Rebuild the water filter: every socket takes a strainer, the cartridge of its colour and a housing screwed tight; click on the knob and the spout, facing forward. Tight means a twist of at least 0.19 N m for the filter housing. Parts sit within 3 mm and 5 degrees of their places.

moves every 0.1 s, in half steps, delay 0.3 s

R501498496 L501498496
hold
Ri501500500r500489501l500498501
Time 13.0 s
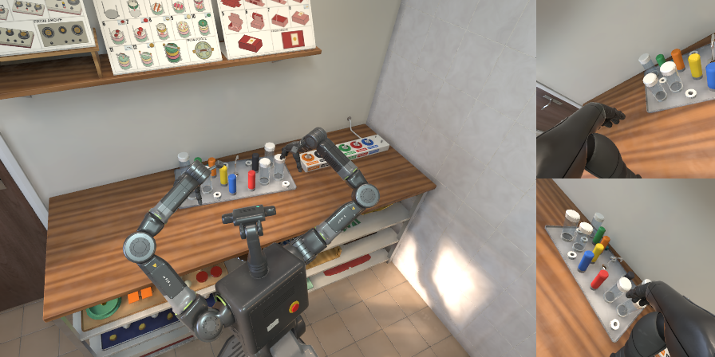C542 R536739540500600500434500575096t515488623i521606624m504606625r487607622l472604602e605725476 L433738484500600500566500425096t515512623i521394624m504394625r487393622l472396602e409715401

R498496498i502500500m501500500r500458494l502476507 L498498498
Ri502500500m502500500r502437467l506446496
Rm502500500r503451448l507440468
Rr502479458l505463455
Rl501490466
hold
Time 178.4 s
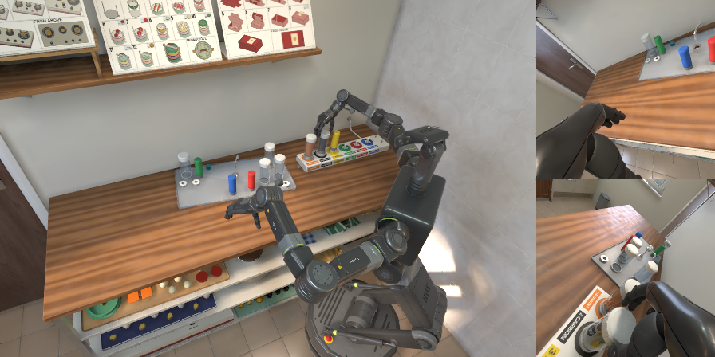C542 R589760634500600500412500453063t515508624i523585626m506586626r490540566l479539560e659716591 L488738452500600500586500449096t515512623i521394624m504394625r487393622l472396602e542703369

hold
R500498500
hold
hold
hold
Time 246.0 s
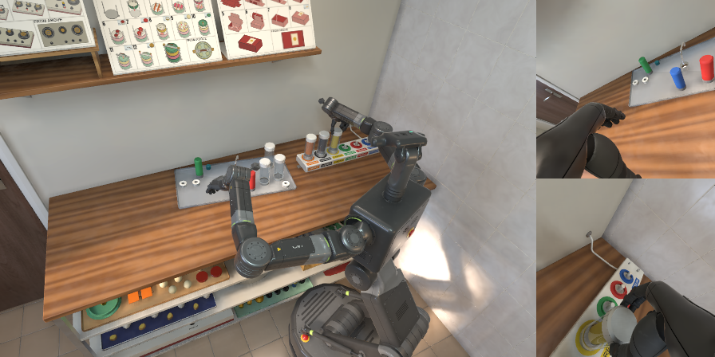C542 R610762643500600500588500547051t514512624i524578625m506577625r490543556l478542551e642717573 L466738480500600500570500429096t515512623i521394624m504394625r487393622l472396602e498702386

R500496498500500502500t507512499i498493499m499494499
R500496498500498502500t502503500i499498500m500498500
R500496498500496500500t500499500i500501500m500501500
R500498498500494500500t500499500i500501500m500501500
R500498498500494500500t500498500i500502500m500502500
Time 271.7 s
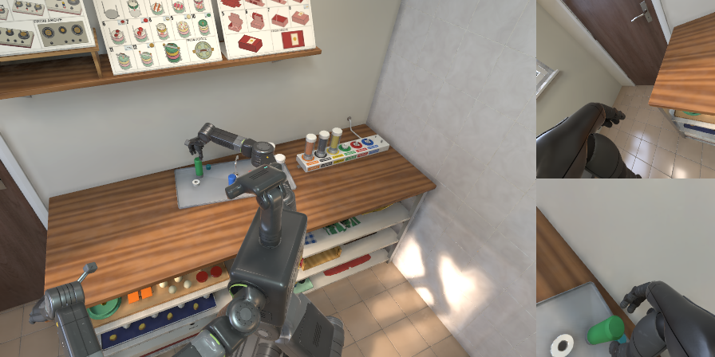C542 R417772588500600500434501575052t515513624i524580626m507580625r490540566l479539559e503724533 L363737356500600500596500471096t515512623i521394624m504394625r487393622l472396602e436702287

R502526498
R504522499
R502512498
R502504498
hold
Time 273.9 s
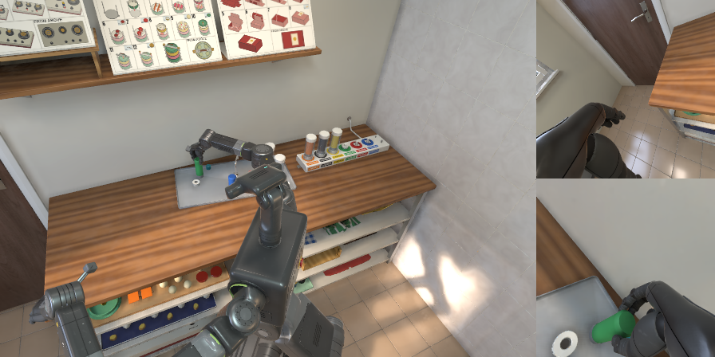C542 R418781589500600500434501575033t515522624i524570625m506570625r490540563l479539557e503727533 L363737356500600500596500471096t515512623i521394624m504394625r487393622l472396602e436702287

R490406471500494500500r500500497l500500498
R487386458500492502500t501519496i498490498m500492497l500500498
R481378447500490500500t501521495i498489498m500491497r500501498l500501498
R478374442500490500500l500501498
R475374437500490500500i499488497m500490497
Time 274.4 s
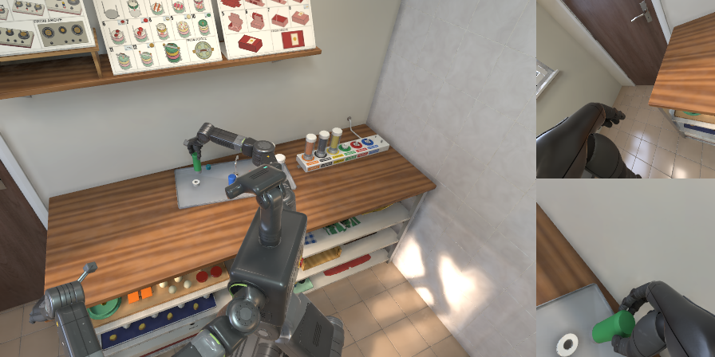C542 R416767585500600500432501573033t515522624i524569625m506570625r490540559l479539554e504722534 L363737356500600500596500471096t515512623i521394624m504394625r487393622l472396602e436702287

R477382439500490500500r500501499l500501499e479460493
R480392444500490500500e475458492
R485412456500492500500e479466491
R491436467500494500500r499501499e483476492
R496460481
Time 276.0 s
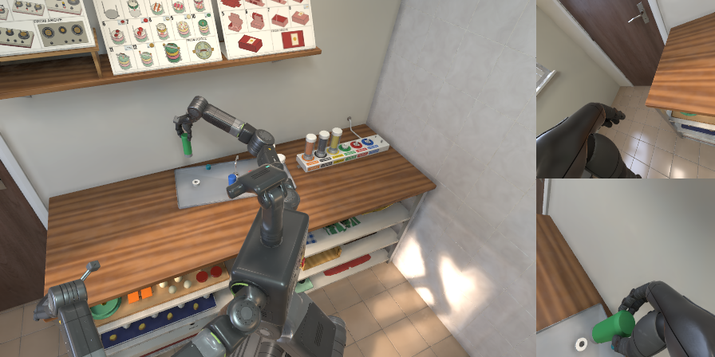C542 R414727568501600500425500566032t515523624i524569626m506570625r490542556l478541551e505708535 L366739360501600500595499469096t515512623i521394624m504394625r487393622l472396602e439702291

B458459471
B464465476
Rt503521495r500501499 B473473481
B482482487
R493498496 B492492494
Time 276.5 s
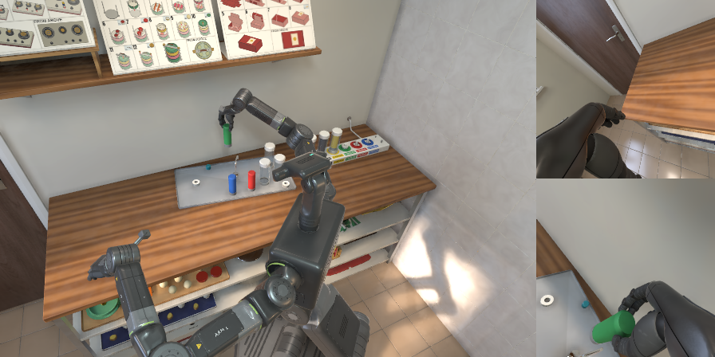C542 R463727592500600500432500574032t515523624i524569626m506570625r490542556l478541551e547708548 L392737390500600500591500459096t515512623i521394624m504394625r487393622l472396602e455702313

B494492495
B489484490
B480471482
B473461476
B468453472
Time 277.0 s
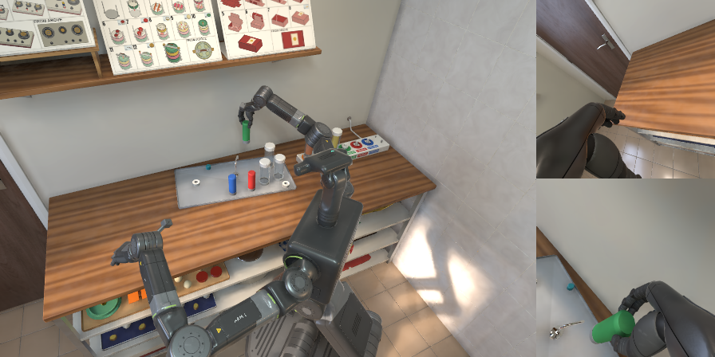C542 R481726599500600500436500577032t516522624i524569626m506569625r490543556l478541551e564708552 L402738400500600500589500455096t515512623i521394624m504394625r487393622l472396602e462702321

B465450471
B465451471
Rt500521495 B468456473
B473463476
B481473483
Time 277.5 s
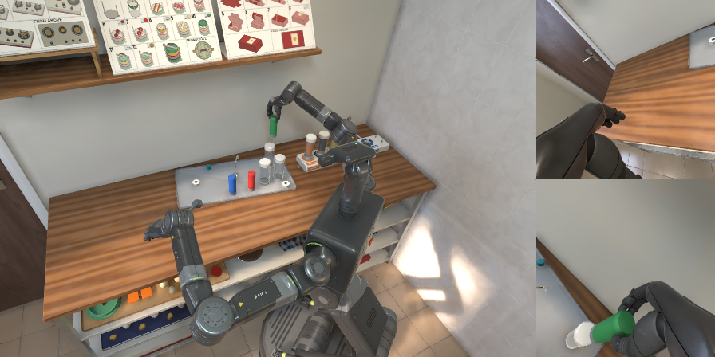C542 R522727618499600500443500582032t516522624i524569626m506569625r490543556l478541551e599708562 L425736427500600500585500447096t515512623i521394624m504394625r487393622l472396602e476702341

B489484490
B495491495
B495489494
B490477488
B483464481
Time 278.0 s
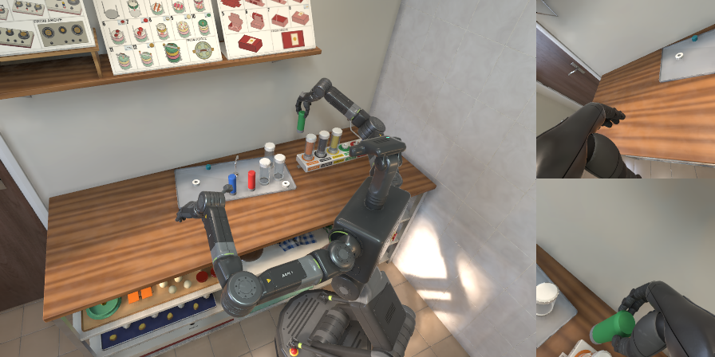C542 R555727629499600500449500586032t515522624i524569625m506569625r490543556l478541551e628708568 L445737445500600500581500441096t515512623i521394624m504394625r487393622l472396602e490702357

B478453476
B475448472
B473445471
B474447472
B477452475
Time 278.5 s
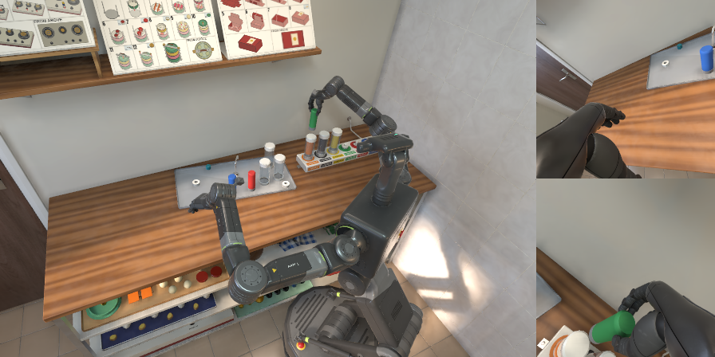C542 R577727638500600500454500589032t515522624i524569625m506569625r490543556l478541551e649708574 L457738460501600500578500437096t515512623i521394624m504394625r487393622l472396602e500702370

B481461478
Rt502521494i498488497m500491496 B487473485
B493485492
hold
hold
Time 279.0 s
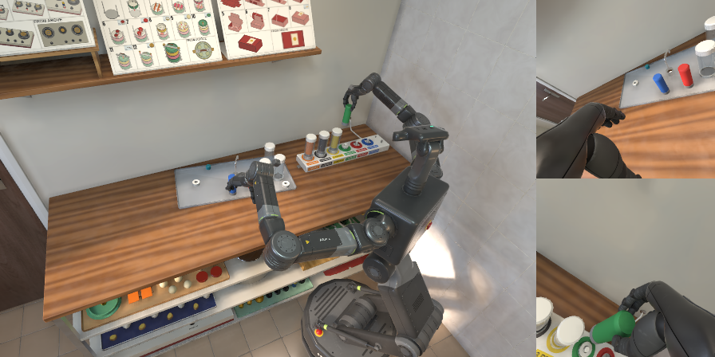C542 R624727653500600500462500593032t515522624i524569625m506569625r490543556l478541551e687708581 L488737488500600499571500430096t515512623i521394624m504394625r487393622l472396602e519702393

hold
hold
hold
hold
hold
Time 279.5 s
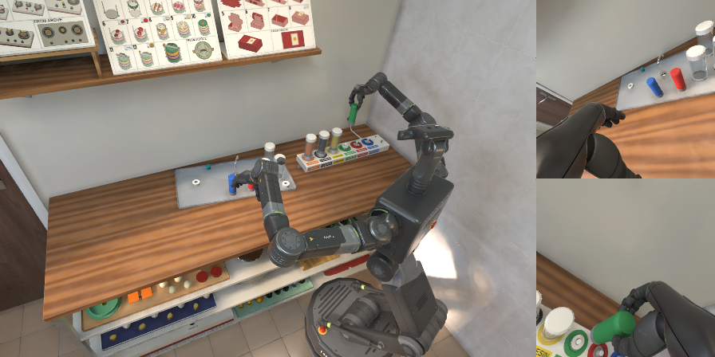C542 R629726653500600500463500593032t515522624i524569625m506569625r490543556l478541551e693708582 L490738490501600500570499429096t515512623i521394624m504394625r487393622l472396602e522702396

hold
hold
hold
R500500498
R503518497
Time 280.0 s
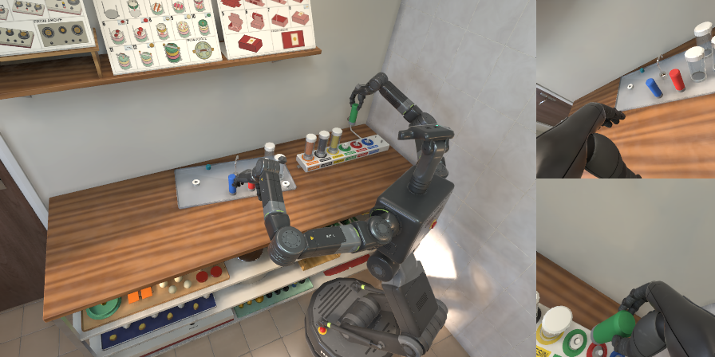C542 R630727654500600500464500593032t515522624i524569625m506569625r490543556l478541551e693708582 L491737491500600500570500429096t515512623i521394624m504394625r487393622l472396602e522702396

R501544496
R501576494
R499598494
R499606494
R499598494
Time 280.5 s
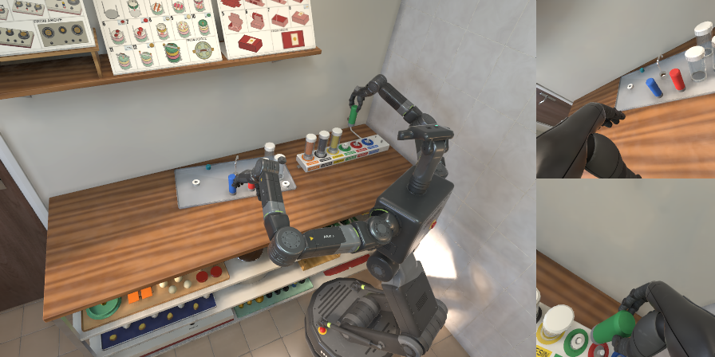C542 R630731654500600500464500593032t515522624i524569625m506569625r490543556l478541551e694710582 L491737491500600500570500429096t515512623i521394624m504394625r487393622l472396602e522702396

R501576494
R501552494
R499524496
Re500498500
R500496498
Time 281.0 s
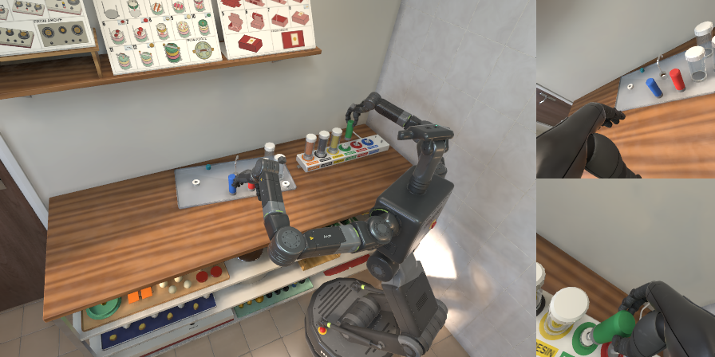C542 R630755653500600500464500593032t515522624i524569625m506569625r490543556l478541551e699719581 L491737491500600500570500429096t515512623i521394624m504394625r487393622l472396602e522702396

hold
Rt503521495m500491497
hold
hold
R502496498
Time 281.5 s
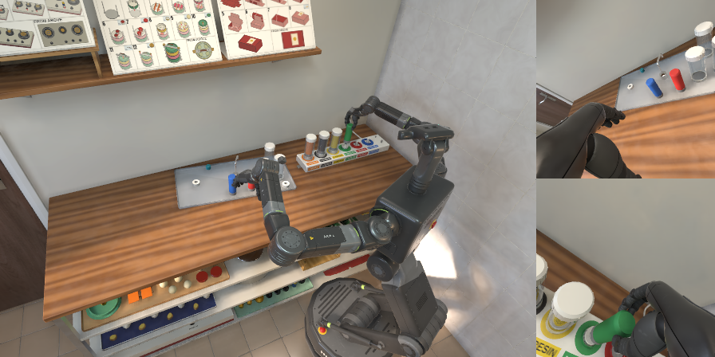C542 R629759653500600500464500593032t515522624i524569625m506569625r490543556l478541551e700720581 L491737491500600500570500429096t515512623i521394624m504394625r487393622l472396602e522702396

hold
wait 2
R500506498498500502500e500512502 Le498512502
R500514498497500505500
R500520498
R500516498
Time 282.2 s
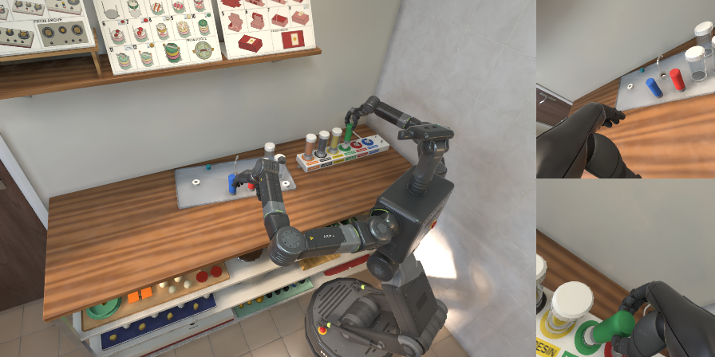C542 R630759653500600500464500593032t516522624i524569625m507569625r490543556l478541551e700720581 L491737491500600500570500429096t515512623i521394624m504394625r487393622l472396602e522702396

R500522498
R500520498
R500512498
hold
hold
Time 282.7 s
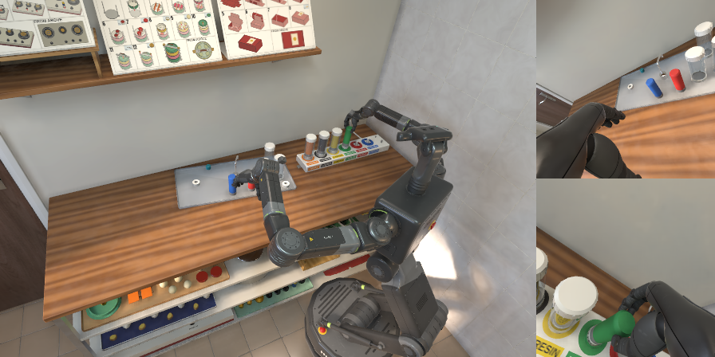C542 R630764653498600498464501593032t516522624i524569625m507569625r490543556l478541551e701723581 L491737491500600500570500429096t515512623i521394624m504394625r487393622l472396602e522703397

hold
R500496498500498500500t501511498i499494499m500496499
R500496498500494500500t500501500i500499500m500499500
R500496498500492500500t500499500i500501500m500501500
R502498498500492500500t500499500i500502500m500502500
R503496497500494500500t500499500i500502500m500502500
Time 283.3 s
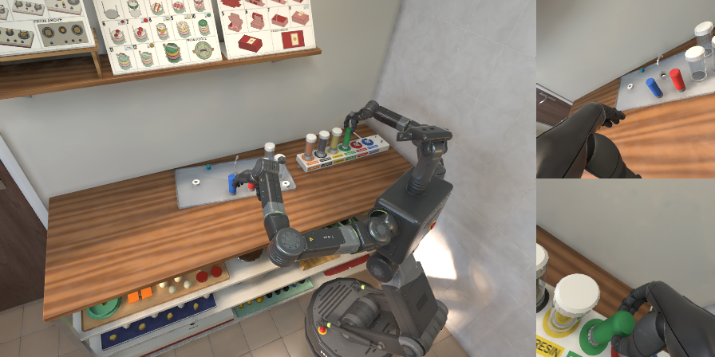C542 R629766653498600498463501593033t516522624i524570626m507570625r490543556l478541551e701723581 L491737491500600500570500429096t515512623i521394624m504394625r487393622l472396602e522703397

R501494496500494500500t500498500i500503500m500503500
R492476492500494500500t500493500i500508500m500508500r500500503l500499502
R480456487t500488500i500513500m500513500r500499503l501498505
R459436474500494500500t500487500i500514500m500514500r500498507
R439428462500492500500r500499504l500499502
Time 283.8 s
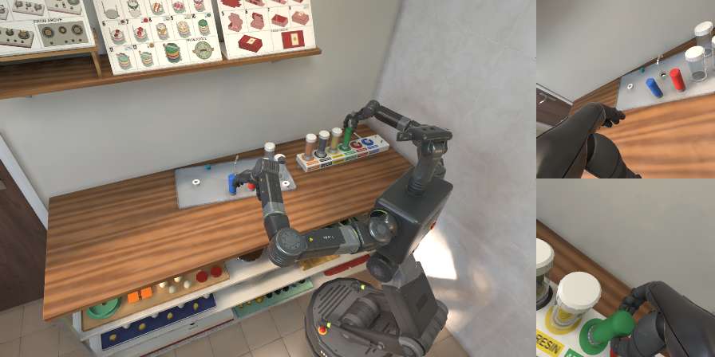C542 R630765653498600498457501590040t515519625i524573626m507573625r490543556l478541551e701723581 L491737491500600500570500429096t515512623i521394624m504394625r487393622l472396602e522703397

R412436445500488500500r500500504l500500502
R394452433500486498500r500500502e444480512
R383474428500486498500r500500502
R383486428502486498500r500500502l500500502
R379494428502484500500
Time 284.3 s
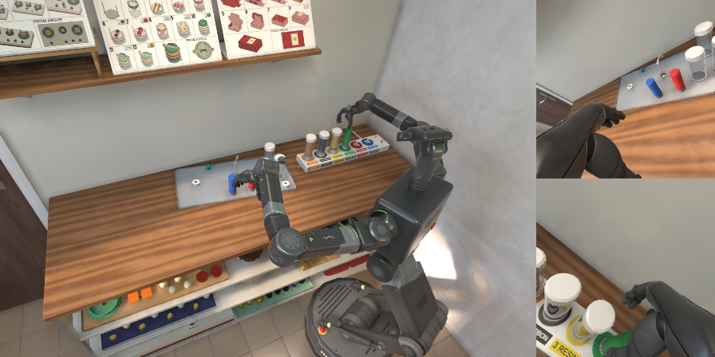C542 R615751644498600498451501587069t515505625i524589626m507589625r490541563l478539557e695720582 L491737491500600500570500429096t515512623i521394624m504394625r487393622l472396602e522703397

R379496426500484500500
R379500426500486500500r500499501l501500501e410494498
R381502428500486500500e407490493
R383506428502486500500
R385514429502484500500
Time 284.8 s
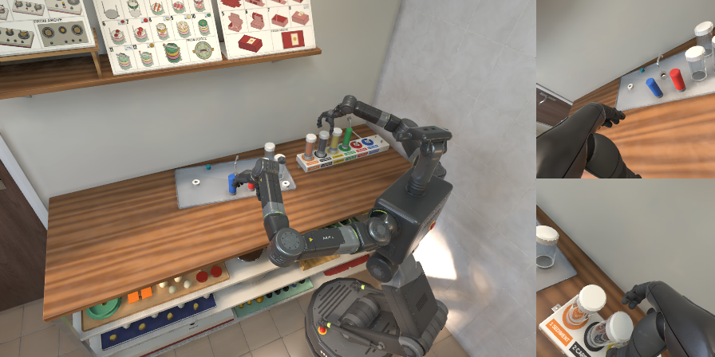C542 R588749628499600499441501581070t515504625i524589626m507589625r490541565l478539559e676718584 L491737491500600500570500429096t515512623i521394624m504394625r487393622l472396602e522703397

R381520428502484500500
R384526431500486500500
R385530429500486500500e399506459
R390532432502486500500e400504453
R401534439502488502500
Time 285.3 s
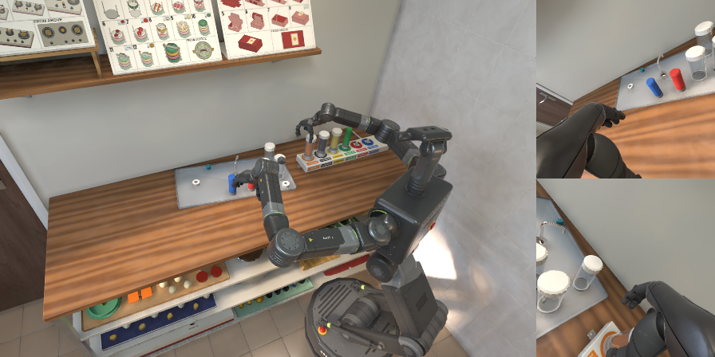C542 R556752608500600499431501572070t515504625i524589626m507589625r490540566l479539559e653718580 L491737491500600500570500429096t515512623i521394624m504394625r487393622l472396602e522703397

R417536448502490502500
R441532462502492502500
R463524475502494500500
R482512488
hold
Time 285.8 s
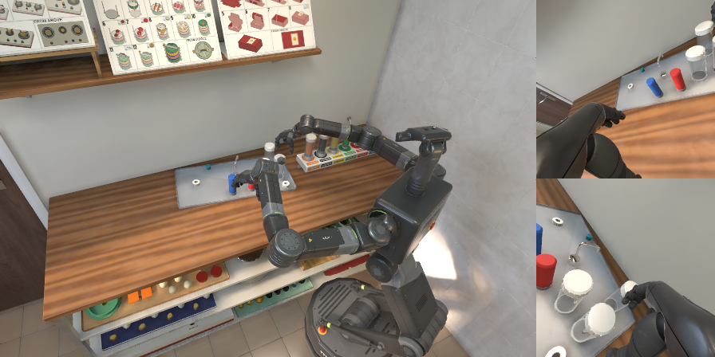C542 R532760594500600499424501565070t515504625i524589626m507589625r490540566l479539559e629720569 L491738490500600500570500429096t515512623i521394624m504394625r487393622l472396602e522703397

R502498500
hold
hold
R502514500
R502528500
R504538501
